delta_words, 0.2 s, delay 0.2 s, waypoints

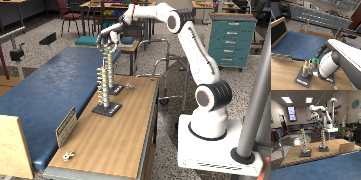R -178 505 1406, -15 94 -32, -91 0 42, 11, tips 25 44 155, 25 88 157, 9 64 89, -15 61 79, -31 59 72. Base. Camera 903, 0 48 88, 100 0 0

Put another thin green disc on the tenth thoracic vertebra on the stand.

R left 8 down 4 near 26 ccw 1 close 11t500506498i501495498m500500501r500501500l501499501 B500501500
